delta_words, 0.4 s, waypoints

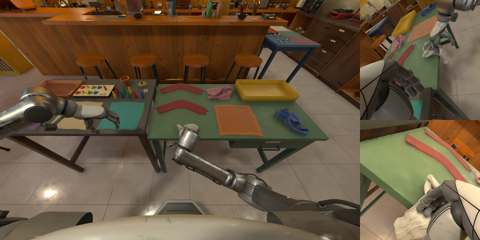R 18 637 352, 1 100 -5, -6 5 100, 69, tips 12 8 134, 25 93 135, 6 93 136, -12 94 131. L -341 457 330, 0 100 0, -87 0 -50, 69, tips 12 -8 134, 25 -94 135, 7 -93 135, -11 -94 131. Base. Head 0 50. Camera 1457, 0 77 64, 100 0 0

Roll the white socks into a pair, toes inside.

R near 1 tipaway 0t500500500i500500500m500500500r500500500 L right 0 open 1t500500500i500500500m500500500r500500500 B500500500
